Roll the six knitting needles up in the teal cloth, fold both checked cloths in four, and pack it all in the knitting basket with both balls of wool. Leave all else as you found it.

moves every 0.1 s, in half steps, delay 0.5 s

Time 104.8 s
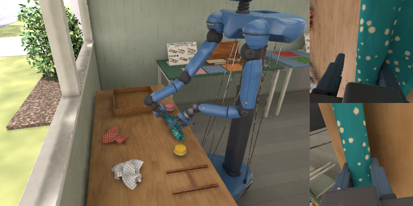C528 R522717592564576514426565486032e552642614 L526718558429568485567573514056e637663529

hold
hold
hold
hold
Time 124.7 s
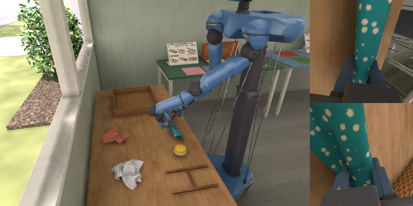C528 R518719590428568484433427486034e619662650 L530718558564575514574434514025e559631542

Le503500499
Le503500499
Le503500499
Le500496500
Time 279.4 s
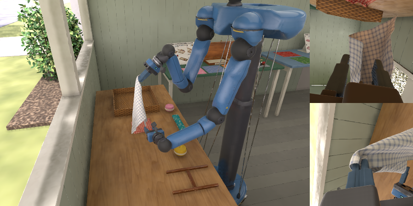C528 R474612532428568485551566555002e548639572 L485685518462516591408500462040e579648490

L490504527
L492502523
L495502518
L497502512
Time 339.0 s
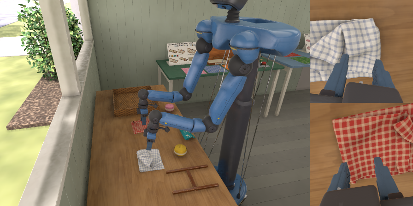C528 R474713571497600502477498597043e552666595 L485708501483598507503493600042e575667497

R499504490 L499510513495492492500
R500502496
hold
L500500500
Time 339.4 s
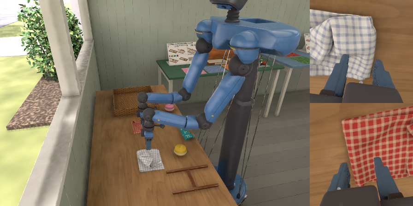C528 R474715567498600504476496597043e550665592 L484714507496600498488502599042e567664501

hold
hold
hold
R500506500 L502506501
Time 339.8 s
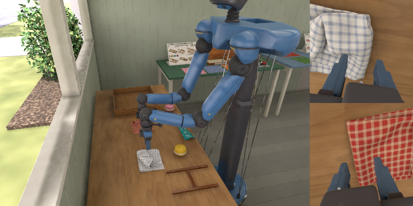C528 R474716565499600504476495597043e549665591 L484716509501600495483506598045e562662503

R502514501 L503514502
R503518499 L505520503
R500522500 L506522502
R500522500 L503522502
R502522501 L503522502
R502522501 L502520501
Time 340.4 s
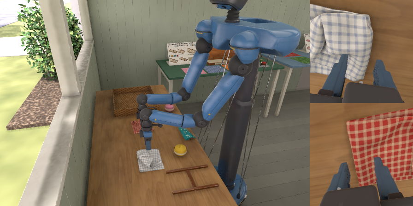C528 R474717565499600504476495597043e549665591 L484717509501600495483505598045e562662503

R500520500 L502520501
R500514500 L500516500
R500510500 L500512500
hold
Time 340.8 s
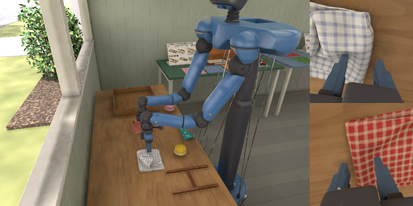C528 R474722565499600504476495597043e549665592 L485722510501600495483505598045e563662503

R500502500
hold
hold
hold
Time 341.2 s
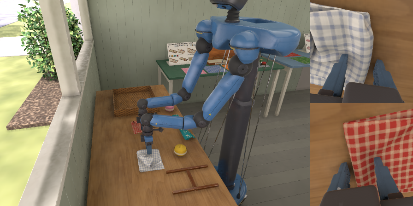C528 R474726565499600504476495597043e549665592 L485726510501600495483505598045e563662503

R500504500498500499497 L501504498504500500497
R500504500496500500500 L501504498507500500500
R499504502496500500500 L502504497
R500504504 L500504496
R498504506 L502504494502500501497
R498504506498500499497 L502504494
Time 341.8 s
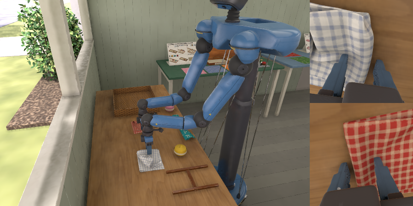C528 R474726565499600504476496597043e549665592 L485726510501600495483505598045e563662503

R498504506 L502504494501500498497
R498504506501500498497 L503504492
R498504506 L503504492500498500497
R498504506500500500497 L501504491
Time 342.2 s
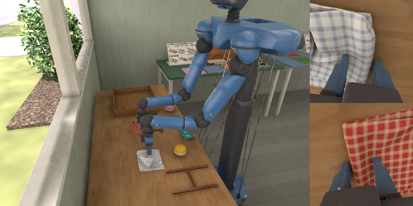C528 R474726565499600502476498597040e549665592 L485726509501600498483502598039e564662502

R500504507 L500504493500500500497
R500504507500500500497 L502504494
R498504506 L502504494500500500497
R500504504498500499497 L502504494
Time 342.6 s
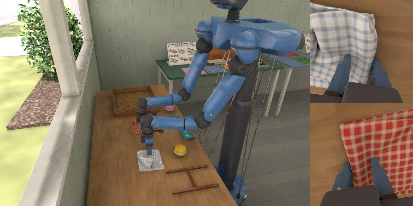C528 R474726567500600502476498597034e549665592 L485726508501600498483502598033e564663502

R500504504 L500504496501500498497
R500504504500500500497 L500504496
L499504497500500500497
R500504500501500498497
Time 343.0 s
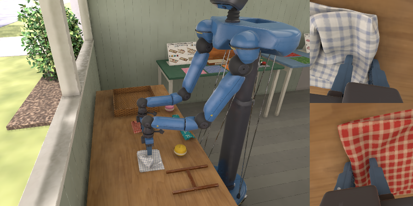C528 R474726568499600502476497597028e549665593 L485726507500600498482502598027e565663501

L500504500500500500497
R500504500500500500497
L500504500500500500497
R500504500500500500497
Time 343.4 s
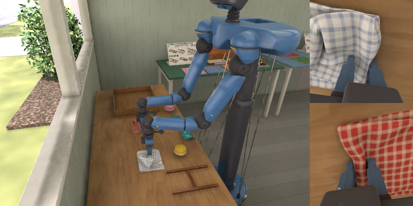C528 R473726569499600502476498597023e549665593 L486726506501600499482502598021e565663501

L500504500501500498497
R500504500498500499497
hold
hold
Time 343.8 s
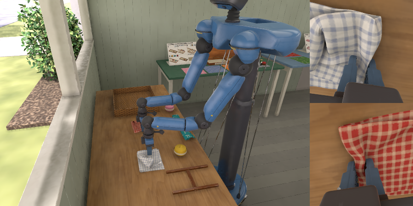C528 R473726569499600502475498597018e549665593 L486726506500600498482502598016e565663501

hold
hold
R500504500500500500496 L499504502500500500496
hold
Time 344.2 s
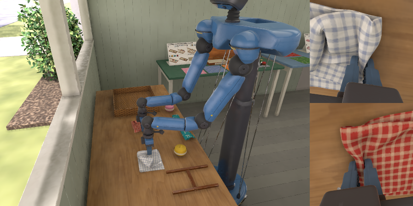C528 R473726569499600502475498597013e549665593 L486726506501600498483502598013e565663501

L500504500
hold
R500504500501500498497
L500504500500500500497
R501504498500500500497
L501504498500500500497
